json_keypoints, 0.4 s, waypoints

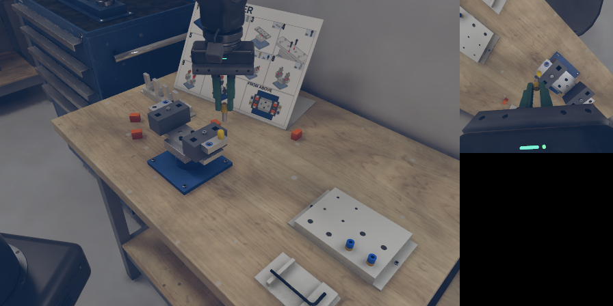R 448 -321 1009, 0 0 -100, -12 99 0, 13. Base. Camera -166 -437 1386, 77 13 -63, 16 -99 -1
{"arm": {"points": [448.3, -320.9, 1129.2, 450.3, -337.3, 1009.2, 446.4, -305.0, 1009.2]}, "base": [0.0, 0.0, 0.000]}

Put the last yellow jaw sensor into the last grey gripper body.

{"arm": {"points": [512.0, -189.3, 1138.0, 513.6, -199.0, 1018.0, 511.2, -179.1, 1018.0]}}
